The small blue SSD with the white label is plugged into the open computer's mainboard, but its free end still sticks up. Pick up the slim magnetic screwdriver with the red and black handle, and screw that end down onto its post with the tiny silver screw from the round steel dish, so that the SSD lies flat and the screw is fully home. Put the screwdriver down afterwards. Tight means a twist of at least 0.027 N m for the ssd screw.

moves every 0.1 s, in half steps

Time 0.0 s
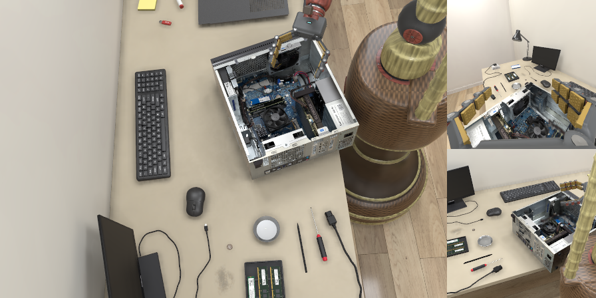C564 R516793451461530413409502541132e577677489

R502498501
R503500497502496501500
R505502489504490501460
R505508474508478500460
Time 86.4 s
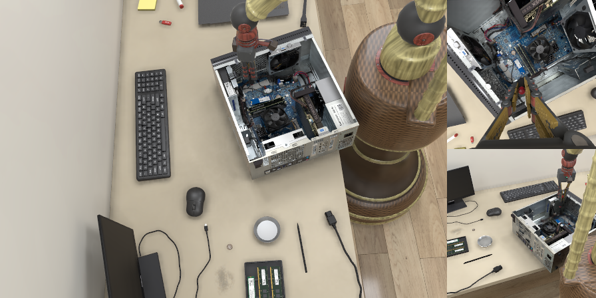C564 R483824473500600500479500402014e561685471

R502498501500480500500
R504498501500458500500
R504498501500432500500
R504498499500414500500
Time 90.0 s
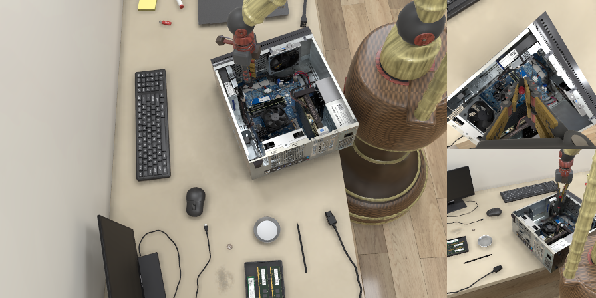C564 R480826472500600500532500595014e559687470

hold
hold
hold
hold
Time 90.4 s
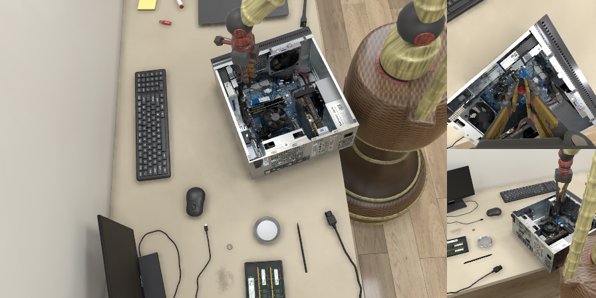C564 R479826472500600500532500595014e558687470

R501496502
hold
hold
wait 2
R502500501
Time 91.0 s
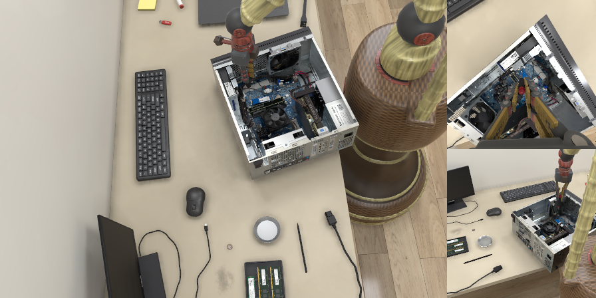C564 R479826472500600500532500595014e558687470

R502502501
R502502501
hold
hold
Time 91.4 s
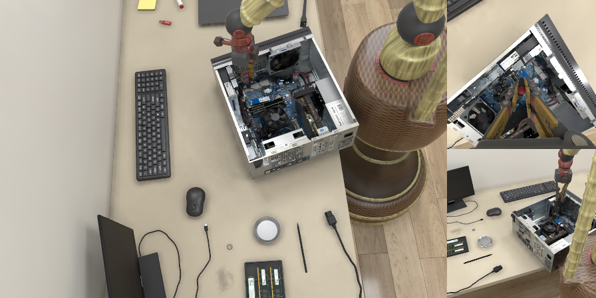C564 R479827472500600500532500595014e557688470

R504498501
R504500501
R504502501
hold
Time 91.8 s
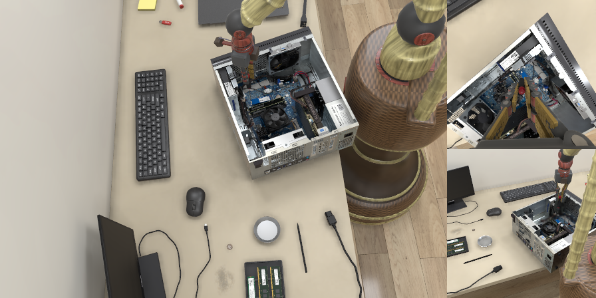C564 R479827472500600500532500595014e557688470

hold
R501498502
hold
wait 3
R504498501
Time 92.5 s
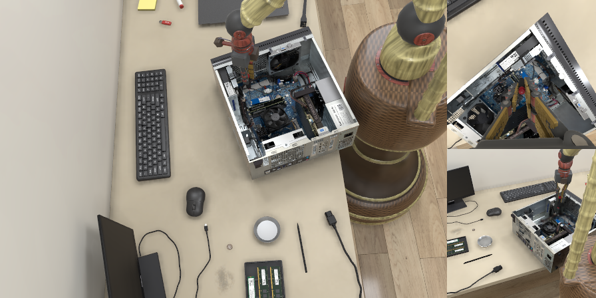C564 R479828472500600500532500595014e557688470

R504500501
R502502501
R501502502
hold
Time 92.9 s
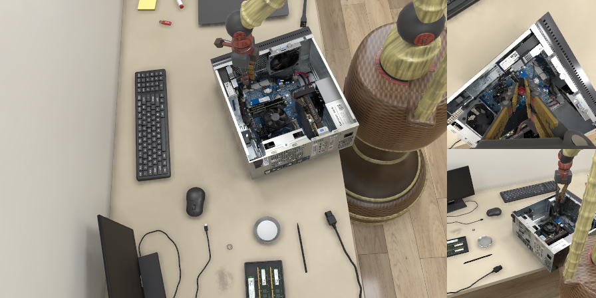C564 R479828472500600500532500595014e556688470

R502500501
hold
R504498501
hold
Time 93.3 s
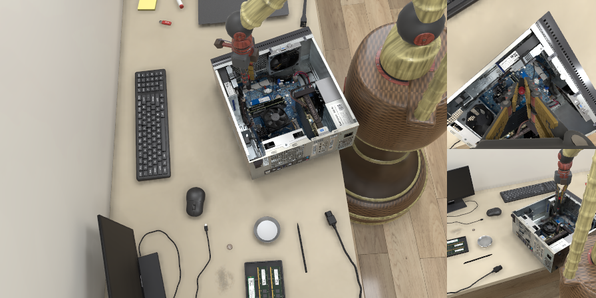C564 R479829472500600500532500595014e556689470

hold
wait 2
R501498502
R501500502
R502502501
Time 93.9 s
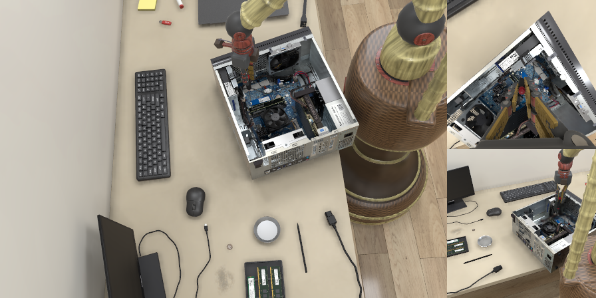C564 R479829472500600500532500595014e556689470

R502502501
R504500501
R504500501
hold
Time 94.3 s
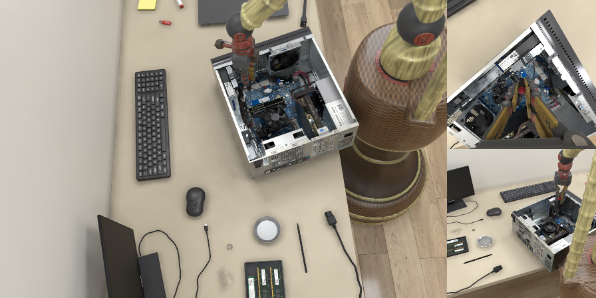C564 R479830472500600500532500595014e556689470

R501498502
hold
hold
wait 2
R504496499
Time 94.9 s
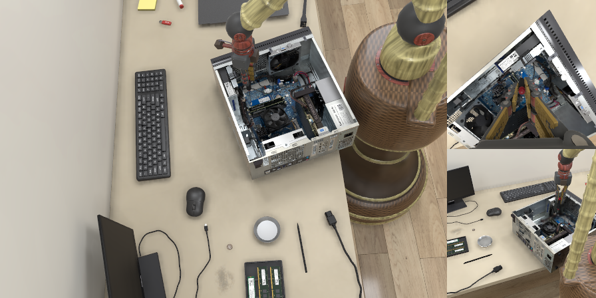C564 R479830472500600500532500595014e555689470

hold
hold
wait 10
R503496503
hold
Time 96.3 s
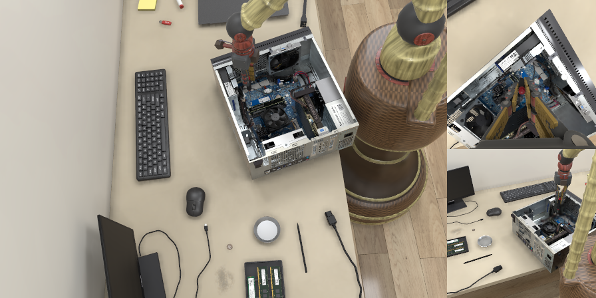C564 R479830472500600500532500595014e556689470

hold
R503498503
hold
R503496505
hold
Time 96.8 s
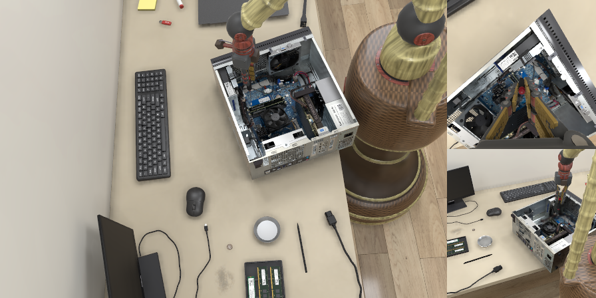C564 R479830472500600500532500595014e556689470

R501496502
hold
hold
hold
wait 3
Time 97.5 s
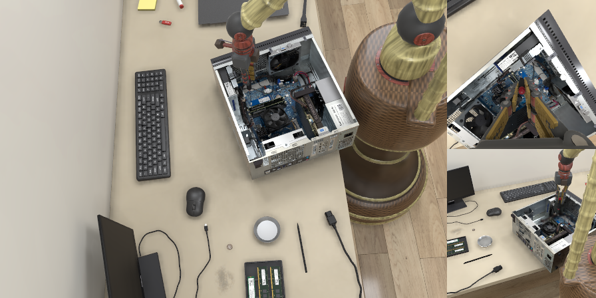C564 R479830472500600500532500595014e556689470

R504494501
hold
R504492501
R502492501
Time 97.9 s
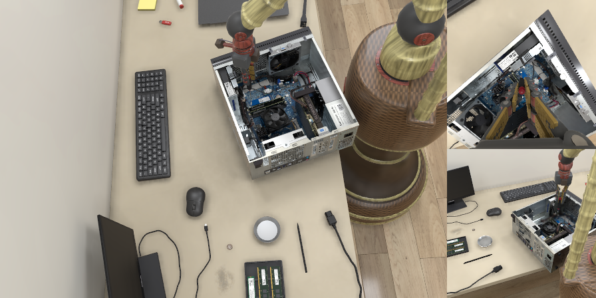C564 R479830472500600500532500595014e556689470

R501490502
R503492503
R503492503
R504492501
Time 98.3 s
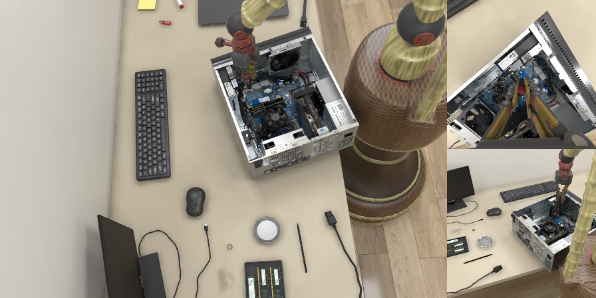C564 R479829472500600500532500595014e557688470

R504492501
R504494501
hold
hold
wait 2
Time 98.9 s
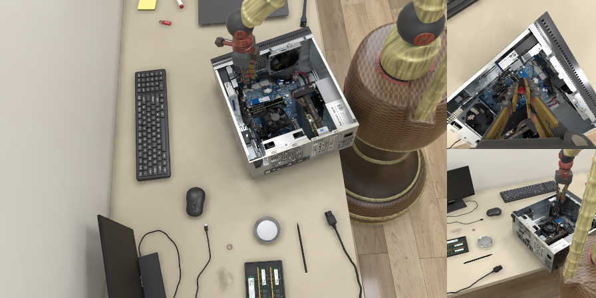C564 R479828472500600500532500595014e557688470

hold
hold
R501496502
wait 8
R501494502
R501492502
R502492501
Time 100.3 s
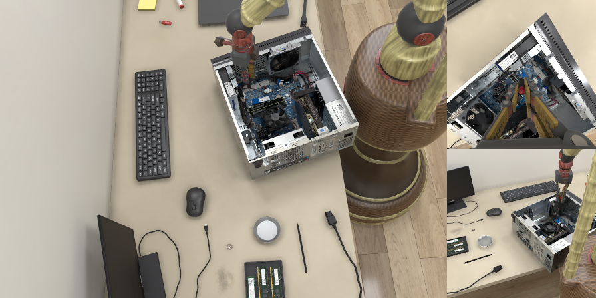C564 R479827472500600500532500595014e557688470

R502492501
hold
R501494502
R504494501
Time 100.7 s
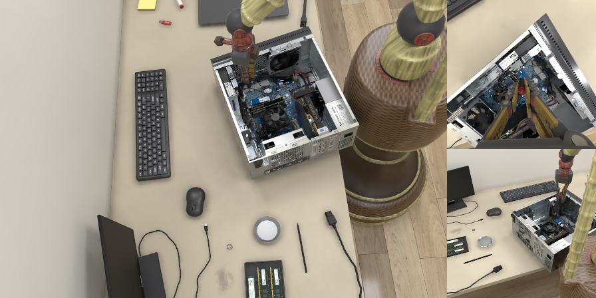C564 R479827472500600500532500595014e557688470

hold
hold
R501496502
hold
hold
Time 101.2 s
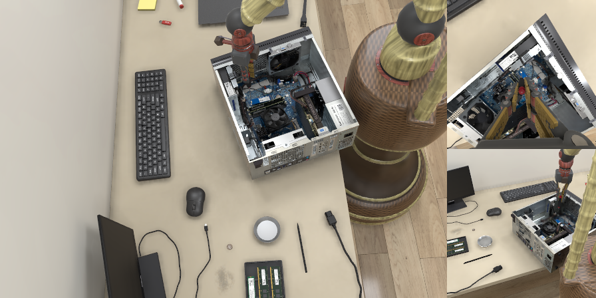C564 R479827472500600500532500595014e557687470

hold
R504498501
R503500503
R503502503
R501502502
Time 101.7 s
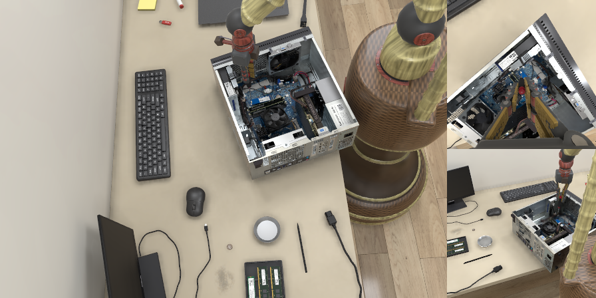C564 R479827473500600500532500595014e557688470

R502502501
hold
hold
hold
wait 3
